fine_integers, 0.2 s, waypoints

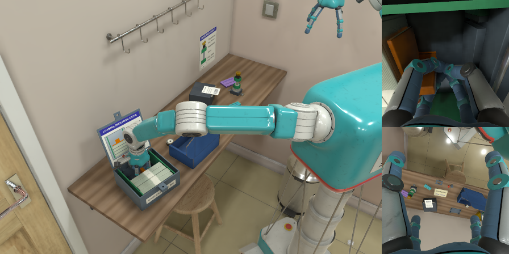R 290 -10 535, 0 0 -100, 0 100 0, 126, tips 0 -73 123, 72 0 123, 0 72 123, -72 0 123. L 381 690 33, 4 2 -100, 52 85 3, 0, tips 0 2 120, 8 0 119, 0 -6 119, -6 0 122. Base. Camera -461 878 1011, 67 -33 -66, -44 -90 0
29027,-1012,53494,12,-31384,-3,12610,0,-7255,12322,7237,0,12328,0,7237,12328,-7237,0,12328,38122,69035,3270,8460,29904,408,0,0,203,12030,763,0,11912,0,-584,11899,-612,0,12228,0,0,0

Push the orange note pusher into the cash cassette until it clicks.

28989,-1038,53503,15,-31398,-8,12610,0,-7253,12323,7235,0,12329,0,7235,12329,-7235,0,12329,37990,69047,4723,8523,29895,419,0,0,-2195,10128,-2109,0,9382,0,2197,9303,3087,0,8725,-2,0,-2
